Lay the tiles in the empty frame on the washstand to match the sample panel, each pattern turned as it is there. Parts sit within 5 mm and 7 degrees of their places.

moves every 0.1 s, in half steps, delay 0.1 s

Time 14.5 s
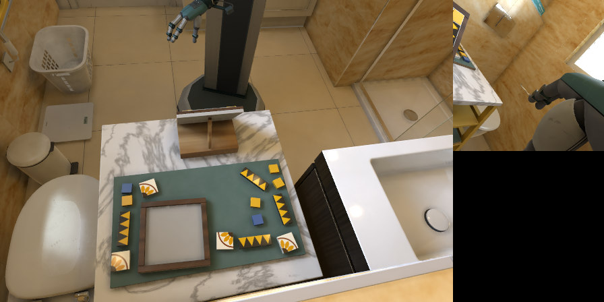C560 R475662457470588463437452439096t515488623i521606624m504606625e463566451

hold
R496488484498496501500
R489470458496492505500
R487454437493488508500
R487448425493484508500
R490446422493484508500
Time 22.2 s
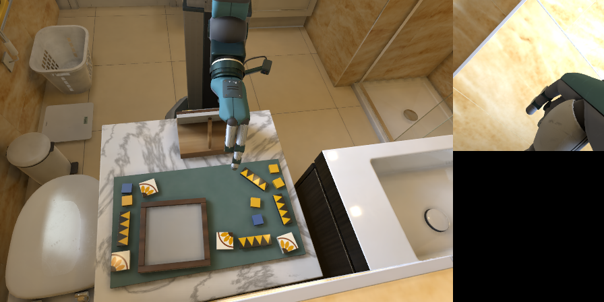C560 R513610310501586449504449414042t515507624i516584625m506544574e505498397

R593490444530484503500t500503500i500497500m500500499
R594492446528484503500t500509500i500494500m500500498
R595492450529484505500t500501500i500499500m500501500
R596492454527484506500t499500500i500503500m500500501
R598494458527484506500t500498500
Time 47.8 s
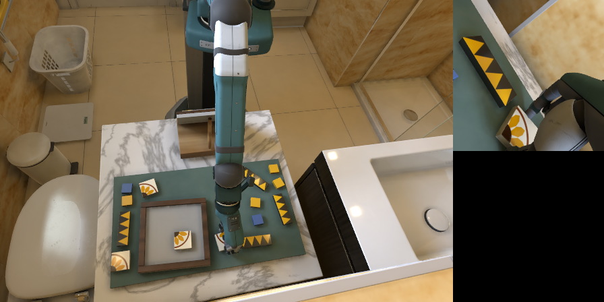C560 R515697288479597491534499406028t515516624i515575625m506543567e509591388

R503502503490474520500
R503502503491478518500m500501498
R500500500499498503500
R497500499506516487500
R497498497510526480500m500501498
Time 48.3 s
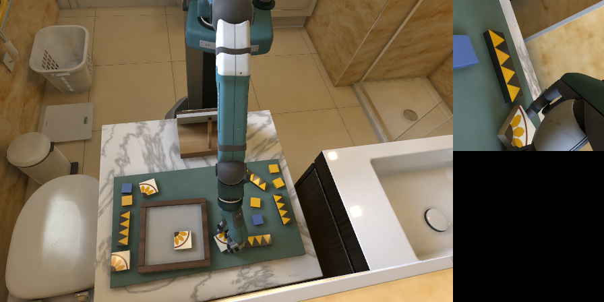C560 R515697289469593482548499412028t515516624i515575626m506544564e509590389

R497496497508526480500
R497482497504516488500
R493464498
R470450499500506500500
R445448499500510500500
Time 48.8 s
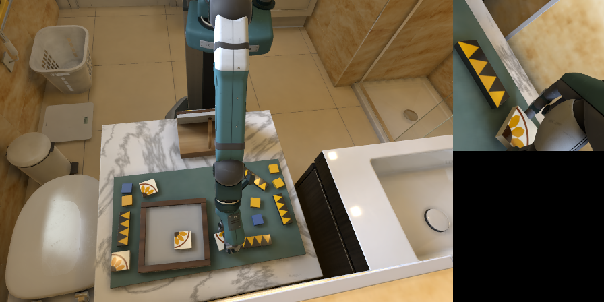C560 R514692288479598491533499406029t515516624i516575626m506545562e508588389

R421458496500512500500
R408476496500514500500
R406490495500514500500t502508500
R404496496500514500500
R402504496500514500500
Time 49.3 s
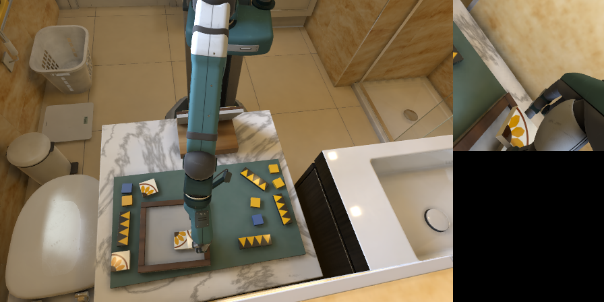C560 R494684287479598494522498402029t515516624i516575626m506545562e499584391

R406512495500514500500
R427520496500510500500
R451524499500506500500
R475516500
R490506501
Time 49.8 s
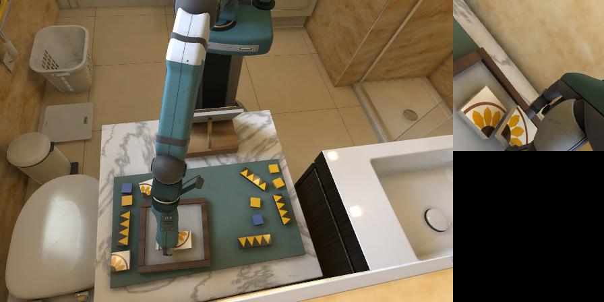C560 R473689286478598497511499401029t516516625i516575626m506545562e491589390

R496500501500500500500
hold
hold
R502506499499496503500
R504512499499494504500
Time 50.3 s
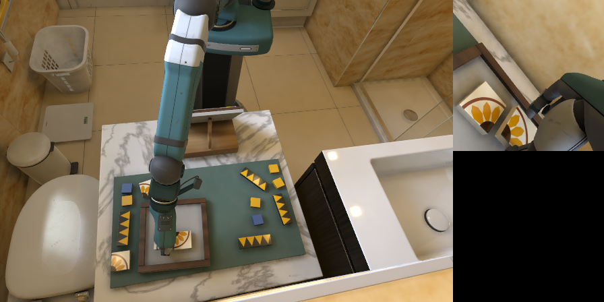C560 R472689287478598497511499401029t516516625i516575626m506545562e490590390

R504512499
R502510499
R503514501
R504516501
R502512499
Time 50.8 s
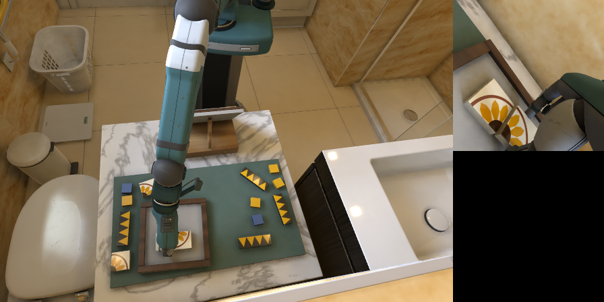C560 R473693286476597496513499401029t516516625i516575626m506545562e490592389

R500506500t500506499i500494499
Rt500502500i500498500
Rt500499500i500501500
R500500500t500497500i500503500
Rt500495500i500505500
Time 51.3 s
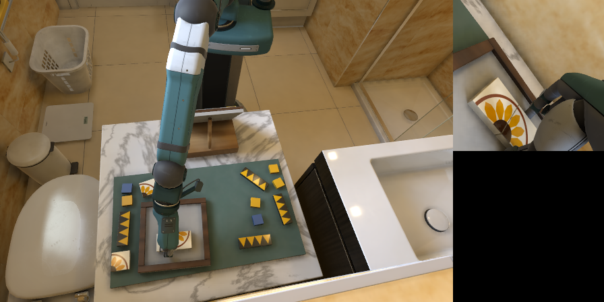C560 R473694286476597496513499401031t516515625i515576626m506545562e490593389

hold
Rt500498500m500499503
Rm500499506
Rt500501500
Rm500500506
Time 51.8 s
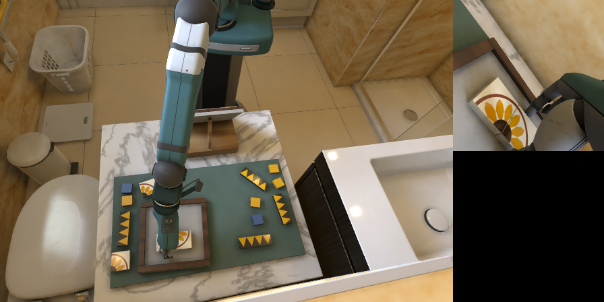C560 R473694286476597496513499401036t516511625i515580626m506544565e490593389

Rt499501500m500500506
hold
hold
R500484500m500500502
R506468500499502498500t500505500i500495500
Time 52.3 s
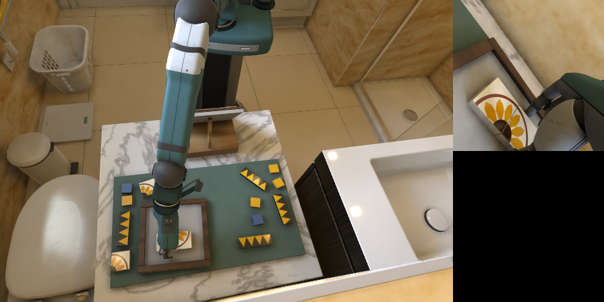C560 R473694286476597496513499401035t515512625i515581626m506544573e490593389

R534464501499504492500
R566470502503504489500i500495500
R583480502503502489500t500501500
R589486502501500489500t500505499i500494499m500500499
R589492502501498491500t500502500i500499500m500499500
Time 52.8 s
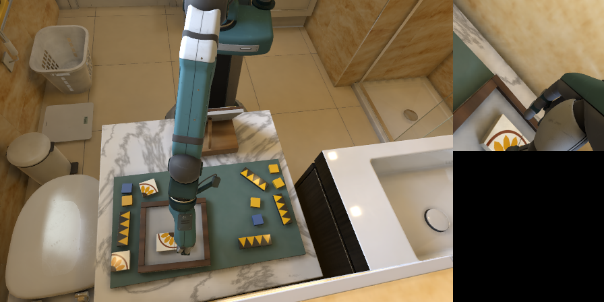C560 R488686287484599497511499401028t515517625i515575626m506544574e495587390

R591494502502496493500t500504499i500496499
R594496503502496493500t499500500i500502500m500500501
R595498502499496492500t500499500
R595502502499496492500t500499500
R594504503502496493500
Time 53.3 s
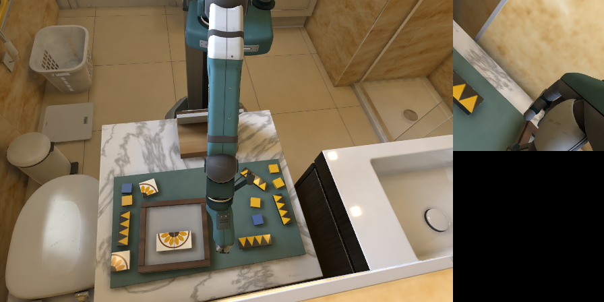C560 R513685288492600497514498401024t515519624i515574625m506543575e506585391

R591508502501496491500
R587510503501500489500
R570514502501504489500
R549518501501506489500
R525512500
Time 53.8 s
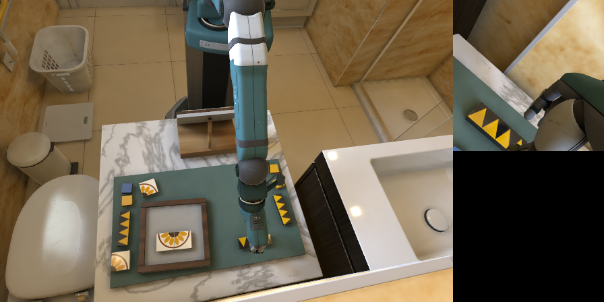C560 R533688288500600498515498401025t515519624i515574625m506544575e515587390

R509502501501502497500
hold
hold
R501518497
R501534497
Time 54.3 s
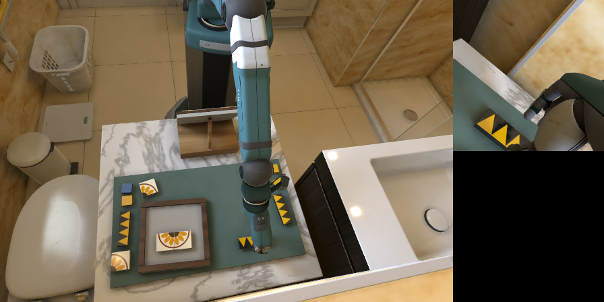C560 R537689288503600499513498401025t515519624i515574625m506544575e516589390

R500538500
R500528500
R500514500
hold
hold
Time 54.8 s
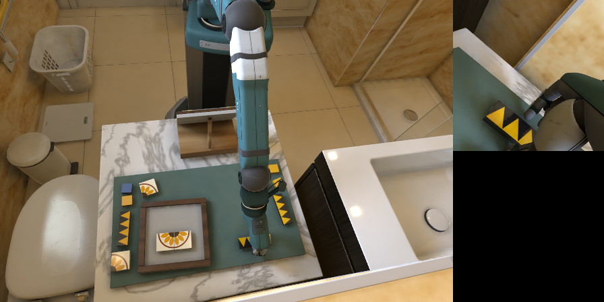C560 R537697288503600499513499401025t515519624i515574625m506544575e517594388

Rt500505500i500496500
hold
Ri500496500
Rt500504500i500496500
Rt500503500i500496500
Rt500503500i500496500
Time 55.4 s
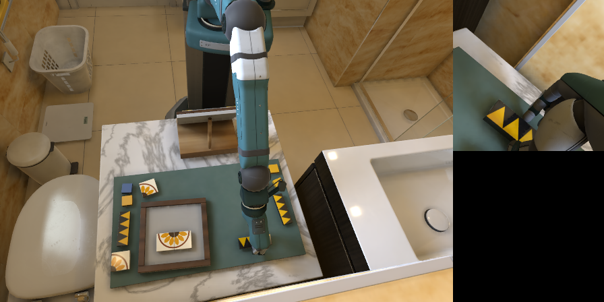C560 R537697288503600499513499401018t515524624i515570625m506544575e517594388

Rt500499500i500496500
Rt500502500i500498500m500500499
Rt500506499i500495499m500500497
Rt501509498i501494498
R500500500499498503500t501510498i501492498m500500497
R502500499499488509500m500500497
R503500501497478516500t500508498m500500497
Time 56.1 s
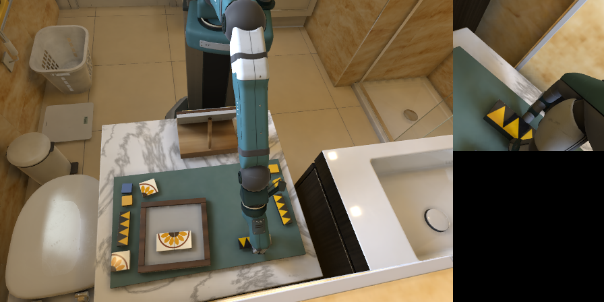C560 R537697288501600498515498401014t516527624i516567625m507544571e517594388

R503500501495474518500m500500497
R505500503494474519500m500500497
R505500503494472519500
R505500503494472519500m500500497
R503500501492474520500
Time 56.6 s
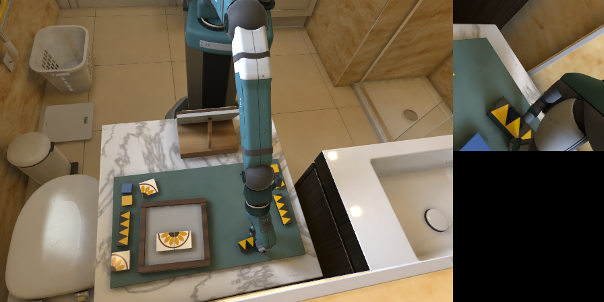C560 R537697288485598492539498408014t516527624i515567625m507544567e518594389

R501500504489474518500i501491498m500500497
R503500503489476518500
R503500503490478516500
R500500500497494505500m500501499
R497500499504510492500
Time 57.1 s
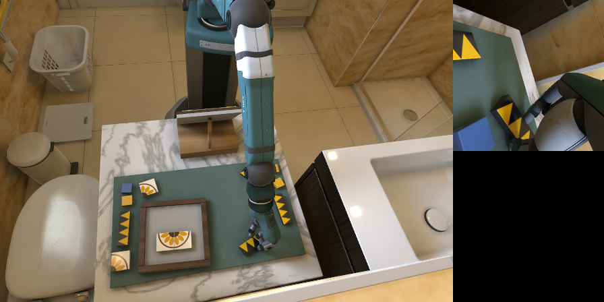C560 R538697288473594479558498418014t515527624i515567625m507544564e519592389

R497500499508518487500
R497498497510520486500
R497498497508520485500
R497496499506518485500
R497480499504510492500
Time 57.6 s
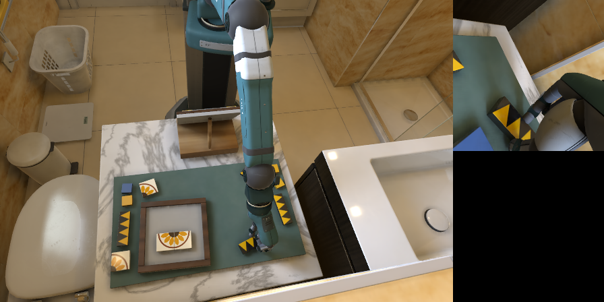C560 R537697288482598489543498410014t515527624i515567625m507545563e518593389

R493462498501504497500
R467452494500506500500
R435452488500510500500
R414462482500514500500
R403476481500516500500
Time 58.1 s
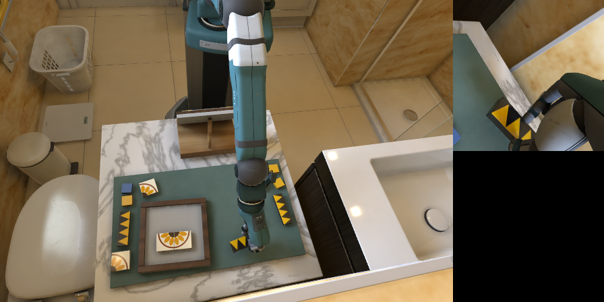C560 R528686286483598492536498407014t515527624i515567625m507545563e515588390

R401488480500516500500
R398494479500516500500
R396498479500516500500
R397500481500514500500
R399506480500514500500
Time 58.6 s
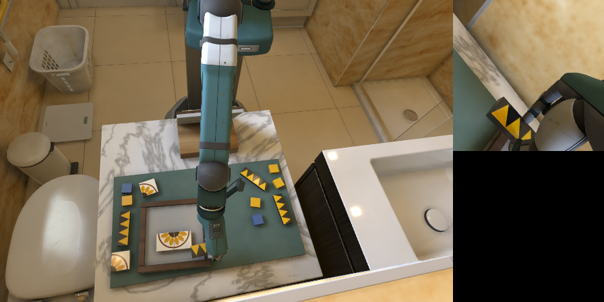C560 R501684281482598494521498402014t515527624i515567625m507545563e503589389

R403512481500514500500
R422520486500510500500
R446522490498506501500
R471514495498504501500
R489504499
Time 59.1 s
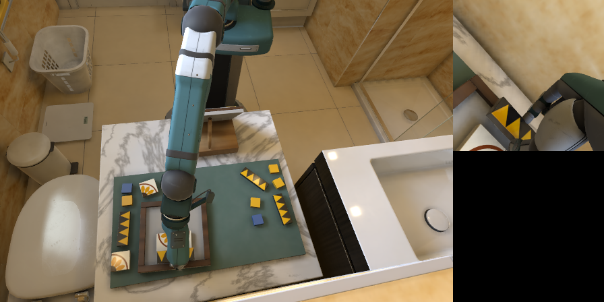C560 R481688277482598496511498401014t515527624i515567625m507545563e494598386

hold
hold
R500506500
R502512499501498502500
R503514501
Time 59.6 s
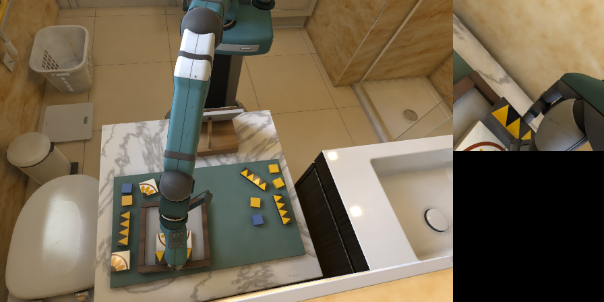C560 R480690277482598496511498401014t515527624i515567625m507545563e493599386

R501510504500500500500
hold
R499500503502500499500
R499502498510500499500
R499504496518500498500t501506499i501494499
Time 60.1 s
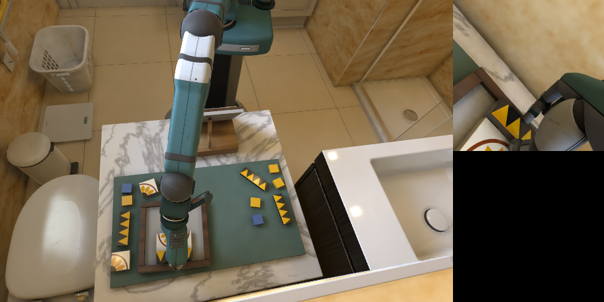C560 R481692277482598498511500401014t515527624i515567625m507545563e493601386

R499504498514500498500t500502500i500498500
Rt500499500i500501500
Rt500497500i500503500
Rt500497500
hold
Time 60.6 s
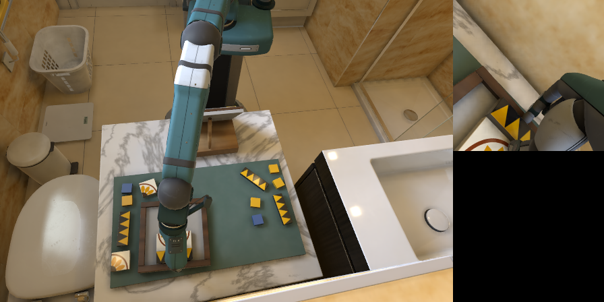C560 R480692277483598505511508401017t515525624i515569625m507545563e493607385

Ri500502500
hold
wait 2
R496486499499498503500i500501500
R487474500496494506500t500495500i500507500m500500502
R460470498492494509500t501490500i500510500m500499506
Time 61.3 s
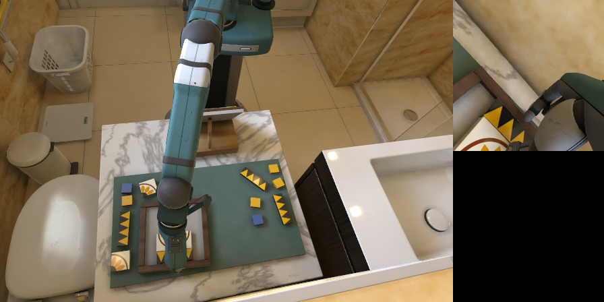C560 R480691277482598505512507401020t514523624i515571625m507545563e493606385

R434474498489494512500m500500506
R419484497489498512500m500500506
R413494497489500512500t500497500m500500506
R413506497489500512500
R417514496489500512500
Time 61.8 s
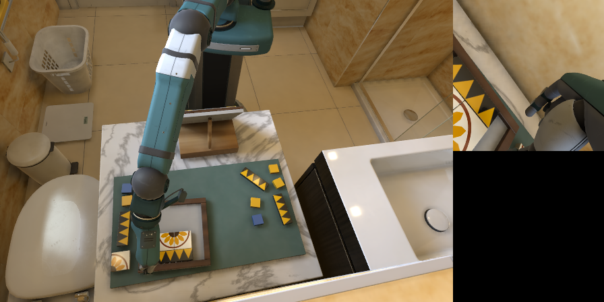C560 R460686276471595494515499401034t515513624i515581625m507544572e486602387

R436520496491500511500
R457522497490498509500
R477516499494498506500
hold
hold
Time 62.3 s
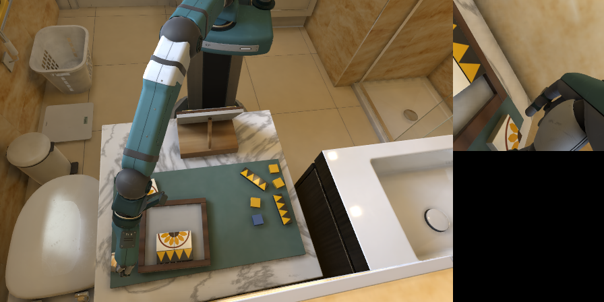C560 R447690275463592488516493402035t515513624i515581625m507544574e481607387

R499500503
hold
hold
R502500499
hold
R502500499
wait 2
R495516497
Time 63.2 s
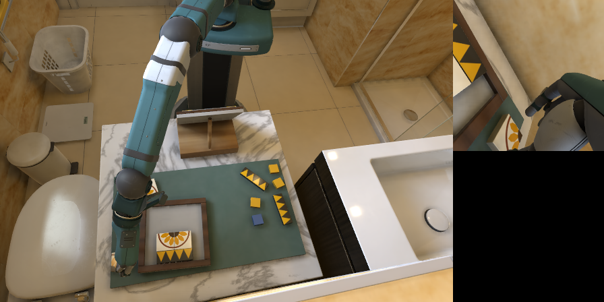C560 R447690275463592487516493402035t515513624i515581625m507544574e481607387

R488532496
R485534494500502500500
R489524497
R494514500
Rt500499500
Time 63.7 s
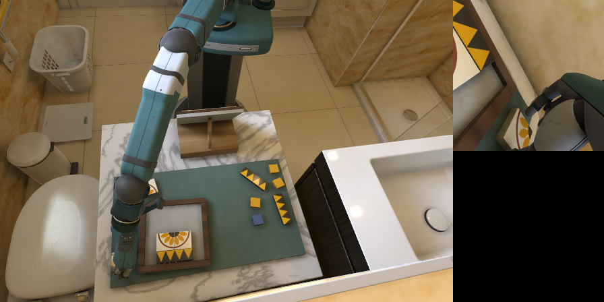C560 R445696274463592488515493401034t515513624i515581625m507544574e480615387

Rt500499500
R498504501t500505500i500495500
hold
Ri500495500
Rt499505500i500495500
